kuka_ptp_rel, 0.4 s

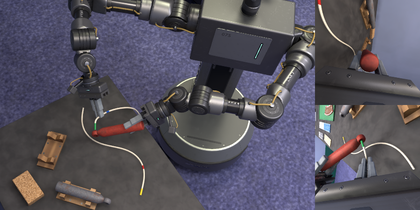R joints -7 93 17 115 -56 11 -41, 489 -472 96, 56 38 -74, -12 -84 -52, 5. L joints 89 -18 -86 76 -31 -36 9, 540 -345 138, 53 -76 -39, 15 -37 92, 35. Torso joints 560. Camera 1231 -226 1524, -50 -2 -86, -19 98 8

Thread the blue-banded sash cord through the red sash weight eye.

R: PTP_REL {A1 -5.64, A2 4.87, A3 -0.85, A4 -1.05, A5 8.07, A6 0.59, A7 1.58}
R: GRIP(0.0)
L: GRIP(0.1)
